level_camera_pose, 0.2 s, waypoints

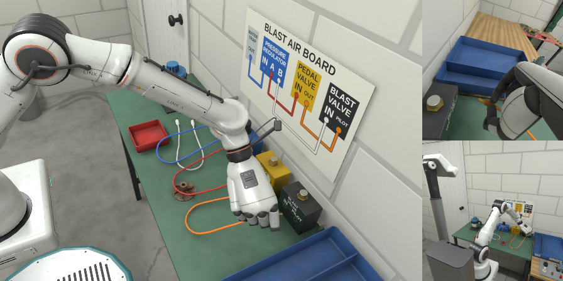R 165 701 466, 30 95 4, 15 0 -99, 0, tips 25 52 155, 26 78 157, 9 64 90, -14 60 80, -31 59 73. Base. Camera 796, 1 67 74, 100 -1 0
R541675367530595504515500401000t500500500i500500500m500500500r500500500l500500500 B500500500

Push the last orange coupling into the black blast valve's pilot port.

R543679365530595509529500404000t501507497i501494497m500500499l500501499
